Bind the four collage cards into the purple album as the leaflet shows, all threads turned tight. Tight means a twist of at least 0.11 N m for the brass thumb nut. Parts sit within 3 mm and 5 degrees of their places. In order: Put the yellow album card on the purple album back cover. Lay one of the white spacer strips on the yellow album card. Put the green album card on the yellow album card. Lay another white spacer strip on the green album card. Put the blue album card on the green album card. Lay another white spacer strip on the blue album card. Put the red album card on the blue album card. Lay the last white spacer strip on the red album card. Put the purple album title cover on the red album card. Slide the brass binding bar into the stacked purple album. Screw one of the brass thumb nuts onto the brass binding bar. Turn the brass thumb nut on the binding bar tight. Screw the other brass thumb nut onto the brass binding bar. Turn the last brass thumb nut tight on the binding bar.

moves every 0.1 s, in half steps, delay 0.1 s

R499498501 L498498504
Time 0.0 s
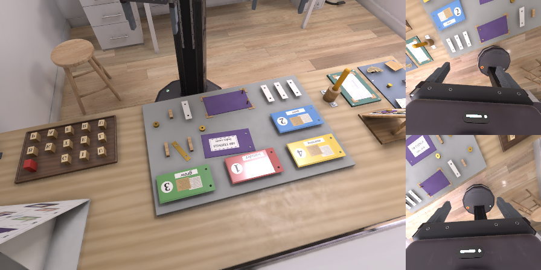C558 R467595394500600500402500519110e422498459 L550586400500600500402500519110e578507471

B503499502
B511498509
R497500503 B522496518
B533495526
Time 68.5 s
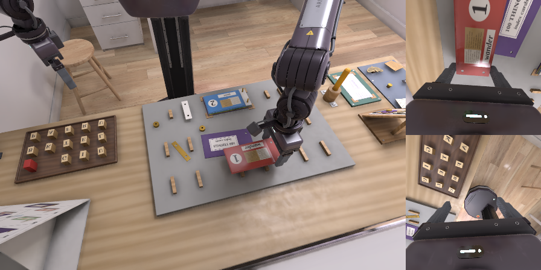C558 R396619375500600501433500574110e342536423 L548647331500600500476500597082e574552396

L470486625e560500569
L469484626e549498566
L467486627
L467486627
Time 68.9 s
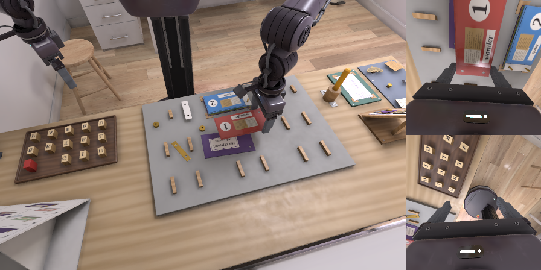C558 R396619376500600501433500575110e342536423 L542644355500600500476501597082e584552408

L469486626
L472488618
L479490587500502500500
L488494552
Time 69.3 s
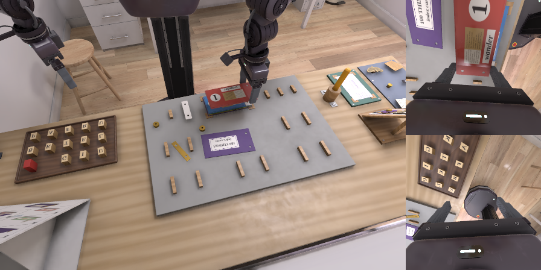C558 R396619376500600500433500575110e343536423 L535641382500600499477501597082e592555424

L495498524
hold
L500500503
hold
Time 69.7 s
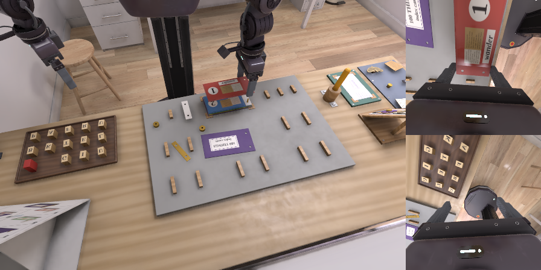C558 R396619375500600501433500575110e343536423 L535641384500600500477500597082e593556425

L500500503
L500506503
L500516503500498500500
L501530501e498500491
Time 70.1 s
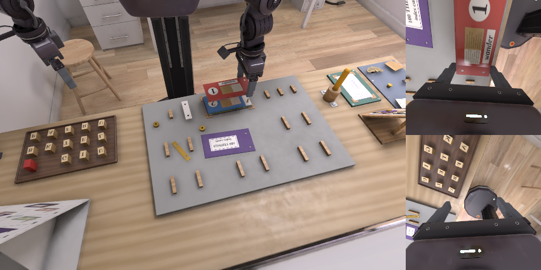C558 R396619375500600500433500575110e343536423 L535642385500600500476500597082e593556425

L501542501
L501538501
L500528503
L499520501
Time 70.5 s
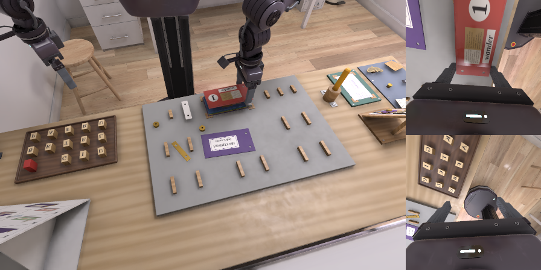C558 R396619375500600500433500575110e343535423 L535651385500600500476500597082e592557423

L500516503
L500512503
L500508503
hold
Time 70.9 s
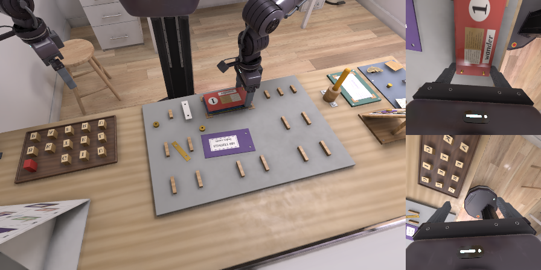C558 R396619375500600500433500575110e343535423 L535653385500600500476500597082e592558423

hold
hold
L500502500
L500504500500500500511
hold
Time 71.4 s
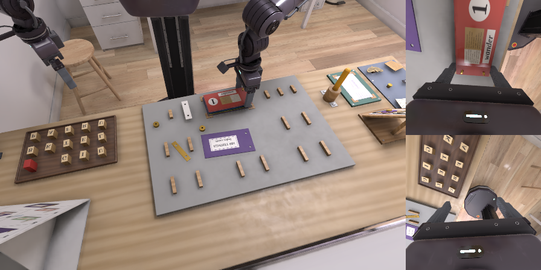C558 R396619375500600500433500575110e343535423 L535654385500600500476500597082e592558422

L500500503
hold
hold
hold
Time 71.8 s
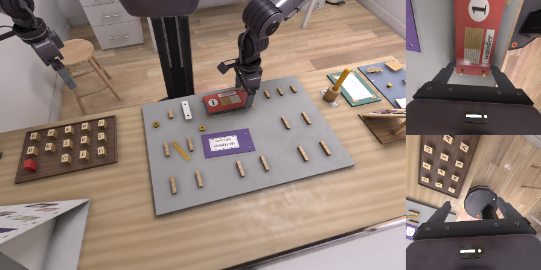C558 R396619375500600500433500575110e343535423 L535655385500600500476500597093e592559422

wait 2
L499486501
L496474501
L476468495
L450468486
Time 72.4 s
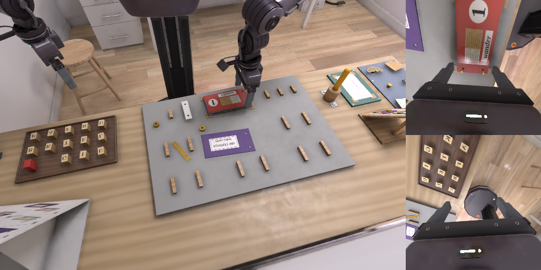C558 R396619375500600500433500575110e343535423 L534651385500600500476500597093e592558423

L418480478e449474406
L391492469e426474383
L378498467e404484379
L377500469e399494395
